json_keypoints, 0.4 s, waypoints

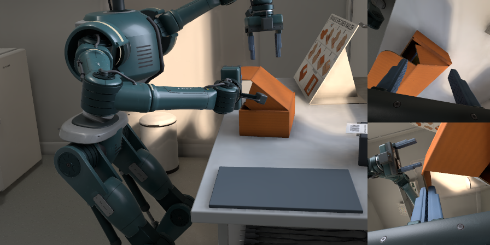R 424 -97 992, -2 100 0, 1 0 -100, 2. L 472 107 1027, 7 -11 -99, 90 43 2, 72. Base. Camera 693 -1413 1296, -30 90 -30, 95 30 -5
{"right": {"points": [426.7, -217.2, 991.9, 423.6, -97.2, 1002.8, 423.9, -97.2, 980.9]}, "left": {"points": [462.9, 120.7, 1145.6, 513.2, 127.0, 1027.5, 430.3, 87.9, 1025.7]}, "base": [0.0, 0.0, 0.000]}

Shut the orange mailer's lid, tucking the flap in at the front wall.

{"right": {"points": [430.4, -217.8, 971.9, 422.3, -97.9, 980.6, 432.6, -97.7, 963.3]}, "left": {"points": [478.2, -24.8, 1143.8, 521.9, -23.6, 1020.6, 418.7, -29.2, 1027.5]}, "base": [0.1, -0.1, 0.000]}
